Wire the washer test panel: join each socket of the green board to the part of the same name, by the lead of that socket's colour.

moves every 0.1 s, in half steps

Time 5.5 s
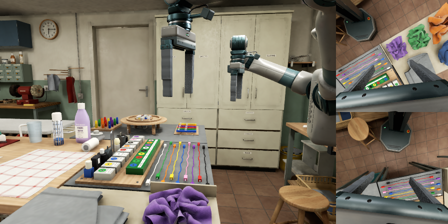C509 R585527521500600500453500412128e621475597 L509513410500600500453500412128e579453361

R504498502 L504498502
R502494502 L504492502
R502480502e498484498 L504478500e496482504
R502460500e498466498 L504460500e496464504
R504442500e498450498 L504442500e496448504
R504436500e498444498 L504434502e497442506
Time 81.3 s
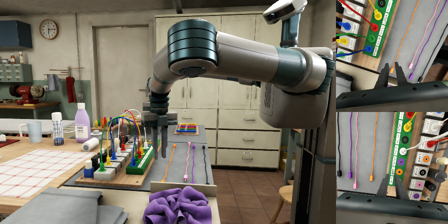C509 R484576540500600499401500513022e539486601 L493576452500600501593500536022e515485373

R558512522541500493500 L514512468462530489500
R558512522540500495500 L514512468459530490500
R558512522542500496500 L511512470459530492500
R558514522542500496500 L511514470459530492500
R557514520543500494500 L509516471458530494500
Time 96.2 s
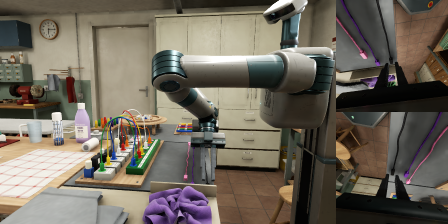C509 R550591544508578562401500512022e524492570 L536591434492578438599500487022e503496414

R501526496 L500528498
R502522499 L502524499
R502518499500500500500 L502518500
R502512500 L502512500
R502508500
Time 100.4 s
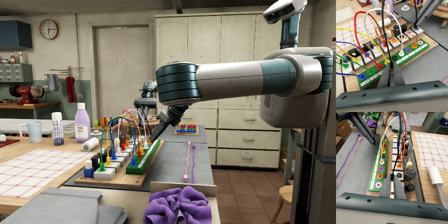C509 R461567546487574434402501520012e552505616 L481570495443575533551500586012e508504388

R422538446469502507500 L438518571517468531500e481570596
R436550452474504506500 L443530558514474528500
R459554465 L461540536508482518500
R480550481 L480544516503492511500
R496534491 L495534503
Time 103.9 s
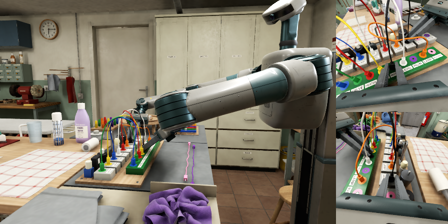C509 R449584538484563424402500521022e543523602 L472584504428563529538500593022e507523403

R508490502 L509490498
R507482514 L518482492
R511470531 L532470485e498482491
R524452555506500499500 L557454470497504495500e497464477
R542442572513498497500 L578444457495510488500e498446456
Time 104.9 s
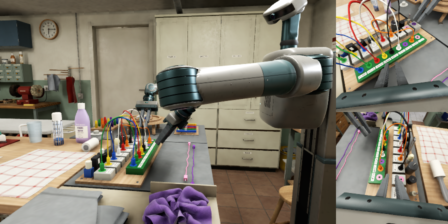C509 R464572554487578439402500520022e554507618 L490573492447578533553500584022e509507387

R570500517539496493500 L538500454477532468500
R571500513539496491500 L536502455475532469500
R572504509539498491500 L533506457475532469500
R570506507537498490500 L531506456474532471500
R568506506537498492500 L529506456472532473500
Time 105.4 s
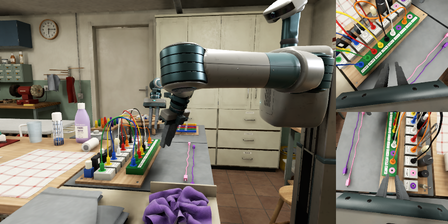C509 R480573557493593464402500518022e557494622 L498574481475593526573500568022e511495381

R568508508537498492500 L529508456471532475500
R570508507539496493500 L529508458469532476500
R570508507539496493500e486460482 L529510458468532478500
R569508504539498493500e481460477 L529508458468532478500e490478535
R569508504537498492500e476464472 L529510458466532479500
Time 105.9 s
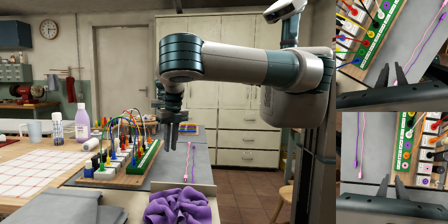C509 R492575558497599488401499517022e557486620 L503576474494599510586500551022e510489384

R569508504537498492500 L526508459465532481500
R569510504537498492500 L528512460464532485500
R569510504539498493500 L526510459464532487500
R569510504539498493500 L527512457464532487500
R567510502539498493500 L527512457464530489500
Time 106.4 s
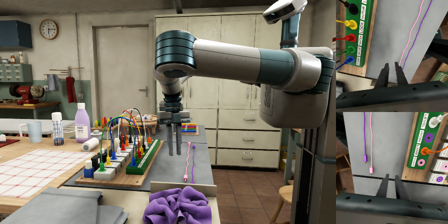C509 R506577559502599515401500515022e551480614 L508578465505599486595500530022e507486394

R567512504539498493500 L527512457463530491500
R567512504538498495500e452490441 L526512459461532493500
R569514504538498495500e450492434 L526512461460532494500
R569514502538498495500 L528514461460532496500
R568518500539498493500 L528518460462532497500
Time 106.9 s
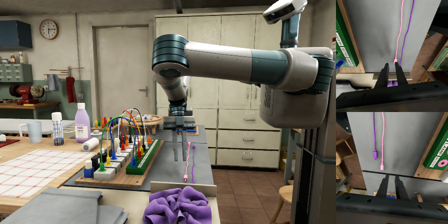C509 R521581560506590543401500514022e542478602 L514582456503590456600500506022e504486407

R566520499536498494500 L528520461463530499500
R560522500534498494500 L523520466467528500500
R550524498528498496500 L521522474471524501500
R536528496519498496500 L516526483479516501500
R521530497513500499500 L511528490489510502500
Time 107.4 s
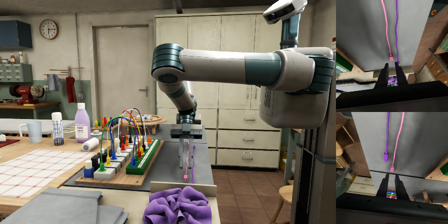C509 R531586560507579561401500512022e532483588 L518587450493578438599499489022e503490421

R511522498 L505520495e500514518
hold
L502502499500500500500
L502500500
hold
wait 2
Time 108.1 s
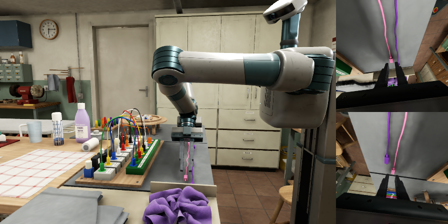C509 R532589560508578563401500513022e531486586 L518589450493578438599499488022e503491423

hold
R500498500
hold
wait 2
R502510499 L500510498
R501520496 L501520496
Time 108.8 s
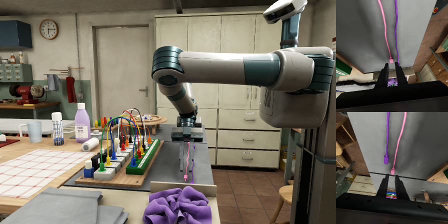C509 R532589560508578563401500513022e531486586 L518589450493578438599499488022e503491423

R501528496 L501526496
R501528496 L500526498
R501522496 L500522498
R502518499 L502518499
R502512499 L502512499
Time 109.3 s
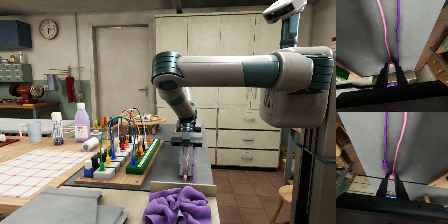C509 R532595560508578563401500513022e530490585 L518595450493578438599499488022e503495424

hold
hold
hold
R500500498500500500478 L502500499500500500478
hold
hold
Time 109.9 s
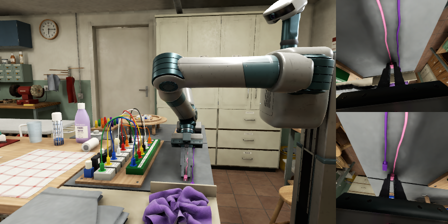C509 R532595560508578563401500513012e530491585 L518595450493578438599499488012e503496424

hold
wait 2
R500480498494500501500 L502482500506500499500
R499460498485500503500 L501462504515498499500
R485440503474500504500 L497442514525494498500
R471434508466502504500 L496434524533486498500
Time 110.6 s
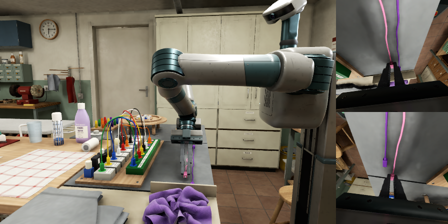C509 R531591560507582557401500512012e533487590 L518591451494582443599500488012e503492419

R454438513462504505500e571442597 L492438535540480497500
R440446518460506505500 L488446540540474497500
R431456520459506507500 L485458546541472500500
R427462521461506507500 L484464548541470502500
R425468521461506507500 L485470552540470504500
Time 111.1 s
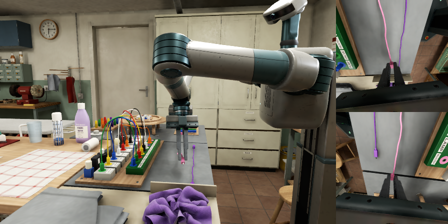C509 R520581563506594535401501516012e548478610 L516581458502593465600500504012e505485402

R425470521463506510500 L485472552540470506500e513496448
R423472520463506510500 L487476554539468507500
R423476520463506510500 L484478556539468509500
R424476519463506510500 L486480558539468509500
R422478516463508510500 L483482560536468511500
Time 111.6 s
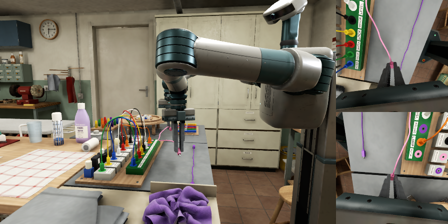C509 R503575567502600505402500520012e559481621 L512576471501600495596500528012e508485392

R424480515463508510500e522522522 L483482562536468513500
R425482513463508510500 L485484564536468515500
R424482508463506510500 L484484568535468517500
R424482506464506512500 L483486570535468519500
R425484503464506512500 L482488576534468521500e493524511
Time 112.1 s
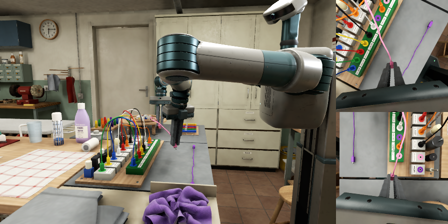C509 R486571570495598479403501525012e563486625 L508573484489598518587500550012e508489389

R426486501464506512500 L479488579534468521500
R429486497464508512500 L477488585532468522500
R430488493464508512500 L476490589529466524500
R431488487466508512500 L471492596529466525500e481546578
R433490480466508512500 L467492603526466527500
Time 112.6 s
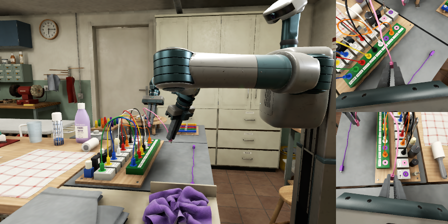C509 R471569570487588455405501530012e561495625 L503571502468589534573500569012e505496398

R435492470466508512500 L460494614526466529500
R441494463466508512500 L454494623524464528500e487558629
R445496456468506513500 L449496628520466527500e495556641
R450500451471506511500 L442498628518466527500e504550647
R457506446475506510500 L437504625514468526500e512544647
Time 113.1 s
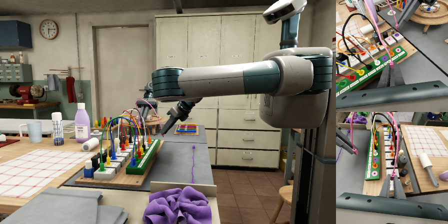C509 R460568564478576438406500534012e557505621 L494570525446576536556500583012e503506424

R464514446477506511500 L431510617513470524500e519542636
R471524450479506509500 L427518600509476521500e522540614
R477534459484506506500 L430528578508480516500e522540588
R486540474491504504500 L450536546
R494542484 L474540521
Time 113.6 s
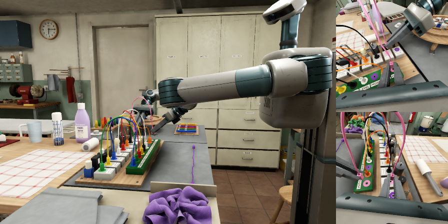C509 R452574554471563428407500538012e554514617 L479575548429564529538500592012e507514447

R499532494 L491532502
R503518497 L501520496
hold
R503502497
hold
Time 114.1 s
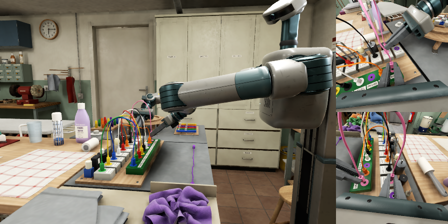C509 R452579553471563428408500538012e554517616 L478579548428563529538500593012e508517448

L500498498
hold
R502496499
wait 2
R505496497 L503496497
hold
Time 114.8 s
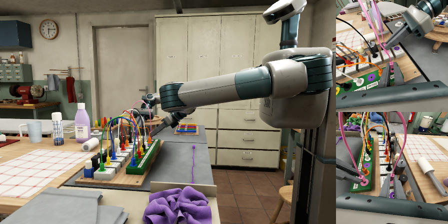C509 R452579553471563428407500538012e554517616 L478579548428563529538500593012e508517448

R503496497
R502496499
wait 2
R501504496 L501504496
R499512494 L501510496
R500518492 L501516496
R499520494 L500518498
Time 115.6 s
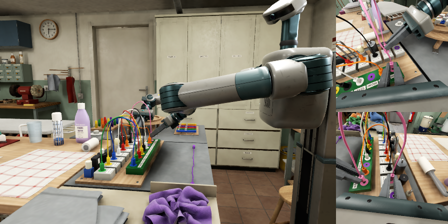C509 R452580553471563428407500538012e554518616 L477580548428563529538500593012e508518447

R501520496 L502520499
R502524499502500500500 L502524499498500500500
R504530499504500499500 L505530497499500498500
R502536500 L503536497497500495500
R502534500 L503534497498500493500
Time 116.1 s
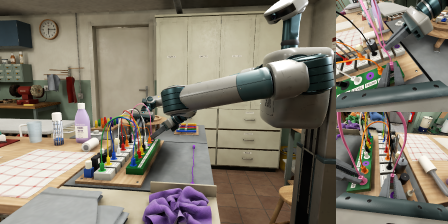C509 R452583553470563428407499538012e553521615 L477584548427562529537500593012e509521448

hold
hold
hold
R502510500503500497500 L503512497497500495500
R501496502500500498510e498488501 L505502497499500498510
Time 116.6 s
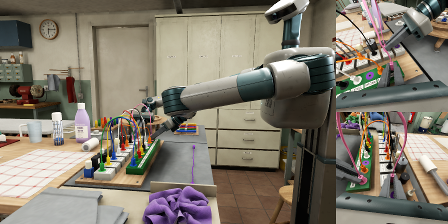C509 R452584553470562428407500538012e553522614 L477584548427562529537500593012e509522448

R501494502e498486501 L505500497
R502488500e498488501
hold
hold
L502496499
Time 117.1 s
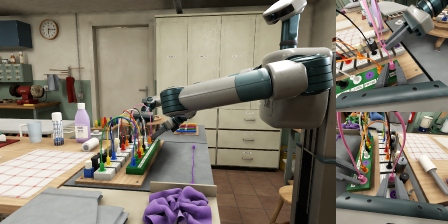C509 R452583553471563428407500538022e553520615 L478584548428563529537500593022e509521448

R504496499 L505494497
R507486512 L516484494
R514470528 L532470485e495480495
R532452547504498499500 L556454466497504495500e487464476
R550444555511498497500 L573444444495510488500
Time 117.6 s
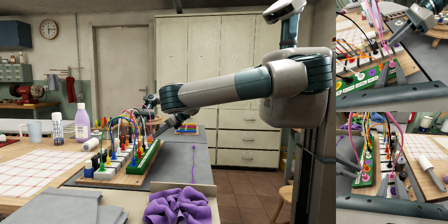C509 R454579558471564428407500538022e556517618 L483579545429564529538500592022e508518447

R568448549520496493500 L579450418491518479500
R578460535529494489500 L573460400486526472500
R578474517534494486500 L561476393483530469500e479444382
R577486504536494486500 L551486393481532467500
R575494496536494486500 L543496397479532466500
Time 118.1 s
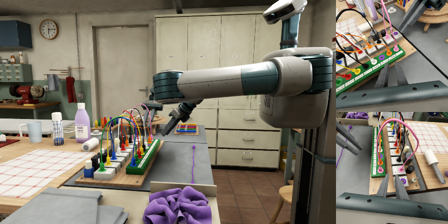C509 R469572564479579443406500535022e564503627 L497573526449579534555500583022e503508427

R576498494536492486500 L539500400477532466500
R573502489536492486500 L536502404475532467500
R571504486536492486500e490450491 L534504403475532469500e503456418
R572506482536492486500e481448483 L531506405472532471500e505458429
R570506482538492489500e485464486 L529508404472532473500e508460440
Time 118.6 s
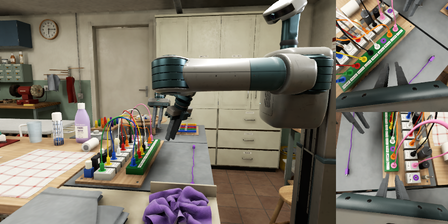C509 R484573562489593464404500530022e564492627 L503574506475593527573500569022e504498407

R570506482538494489500e473454475 L529508404469532474500
R570508482538494489500 L527508404469532476500
R568506482538494489500 L529508406469532476500
R571508480538494489500 L529510406468532478500
R569508480537494490500 L527510406466532479500
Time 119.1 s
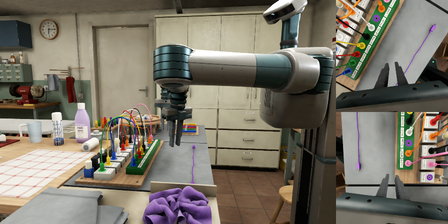C509 R498575558497599490403500525022e560483622 L509576487495599509587500550022e505493398

R569508478537492490500 L527512406465532481500
R569510480537492490500 L526512408463532483500
R569510480537494490500e445474439 L526512408463532485500
R571510480537494490500e442476433 L526510408462532487500
R569510480537494490500e440478426 L526510408462532489500
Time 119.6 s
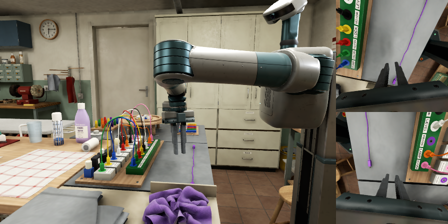C509 R512577554503599517402500521022e550477612 L514579468505598483596500529022e506490397

R569512478537494490500e437484419 L528512408463532491500
R569512480539494493500 L526512408463532493500
R569512478539494493500 L526514408462532495500e496494524
R569514478539494493500 L526514410460532496500
R567518477539494493500 L527516412459532498500
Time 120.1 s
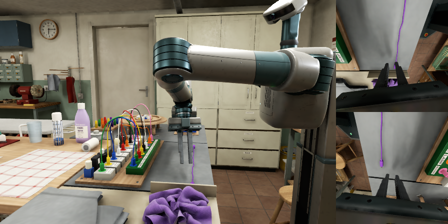C509 R526580550507590543401500516022e537475594 L519582449503590456600500506022e505489400

R567520477536494494500 L526516416461530499500
R561524478534494494500 L524518426465528500500
R553526478530494495500 L521520439471524501500
R535530482521496497500 L516526461479516501500
R521530489 L510528478487508501500
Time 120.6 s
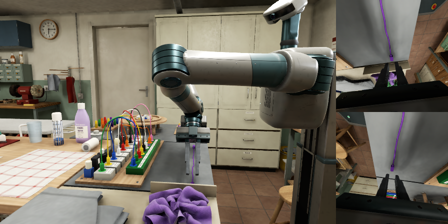C509 R536586546508578562401500512022e526481573 L523587436493579438599500489022e504492407

R509522496504500499500 L506522491
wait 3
R502498499
hold
hold
R502500500
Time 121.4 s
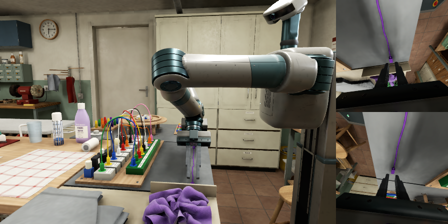C509 R537588545508578562401500512022e525484570 L523589435493578437599499488022e504495408

hold
R502502500 L501498502
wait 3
R502498500
hold
R502504500 L502504499
R500514498 L500514498
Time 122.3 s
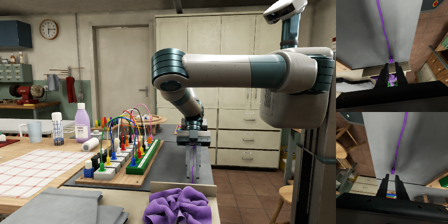C509 R537589545508578562401500512022e525485570 L523589436493578437599499488022e504495408

R501522496 L501524496
R501526496 L499528498
R500524498 L500524498
R500522498 L500520500
R502516500e498510493 L502514500
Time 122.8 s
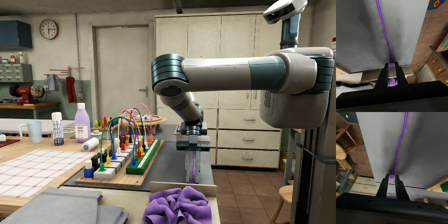C509 R536594545508578563401500513022e524489569 L523594435493577437599499488022e504499408

L502508500
R502504500 L502504500
hold
hold
R502500500500500500478 L502500500500502500478
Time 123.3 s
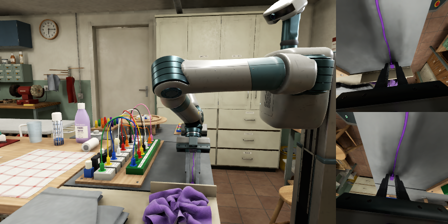C509 R536595545508578562401500512022e524489568 L523595435493577437599500488022e503500409

hold
hold
hold
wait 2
R502480499493500502500 L504480501506500499500
R500460500485502503500 L501462504515498497500
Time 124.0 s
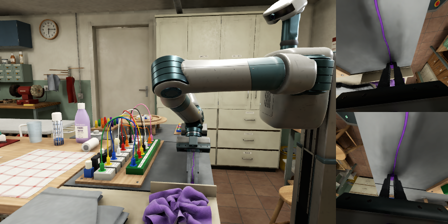C509 R536594545508579561401500512012e524489569 L523594435492578438599500487012e504500409

R488438505474506504500 L494442517527492498500
R474430514466510506500 L488436532536484496500e517442420
R459434523459516507500 L480440547540478497500e520448427
R449442531459520509500 L474450557541472500500
R442454535459522509500 L470462563541470500500
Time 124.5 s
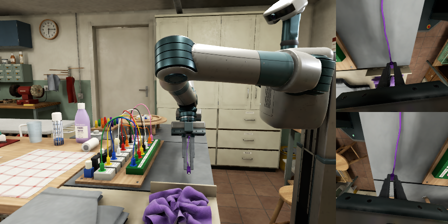C509 R531582548509591542402500520012e535477591 L520584442499590457600500498012e507489394

R440458537460522511500 L468468564541468502500
R438464536462524511500e584496611 L468474566540468504500
R438466536462524513500e583500598 L467476568540468506500
R436468536463524516500 L467478570537468509500
R434470535463524516500 L467482570537466509500
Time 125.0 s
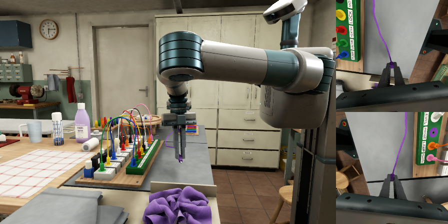C509 R516574556505599511407500538012e553475614 L512578457503599487597500523012e510488385

R433474537465524518500 L466482574536466511500
R433474537465526518500 L466484574538466513500
R434476535466526521500 L465484576537466515500
R432476533466526521500 L465484578535466517500
R433478531468524521500 L466484580535466519500e497516505
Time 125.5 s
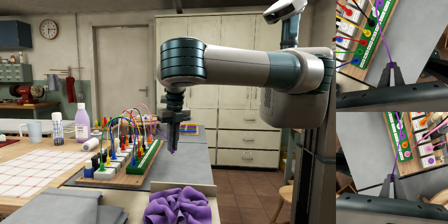C509 R503570563493599488415500553012e568481628 L505575471495599510590500544012e511492381

R429480530468524523500 L465484584534466521500
R428482526470526524500e539526528 L465486586534466523500
R426482523471526526500e532526522 L464486588532466522500
R424486519473526526500e523524516 L464486590529466524500
R422488514473526526500 L463486592529466525500
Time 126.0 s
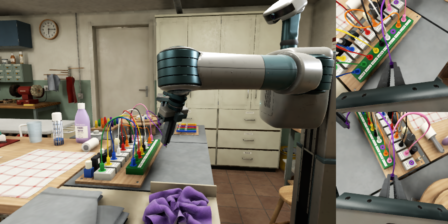C509 R488567568474592470426500567012e576486634 L497572489476593528576500565012e509496387

R420492509475526527500 L460488595528464527500
R419496505475526527500 L458490597526464529500
R416500500477526527500 L456492598524464530500e480550600
R415504496478526530500 L454494598523466532500e484548609
R411512493480526530500 L448496596521466534500
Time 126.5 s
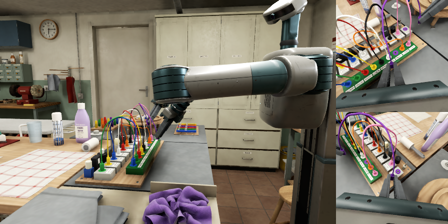C509 R469567570449577462441500581012e577492635 L487571512448578534555500583012e504505404

R412518489482526531500 L443502593521466534500
R419532487483524527500 L437514582517468531500
R431544487486520523500 L435528565514472526500
R457550490492512517500 L454538538508482518500
R479548493496506509500e480540487 L473542516e508538529
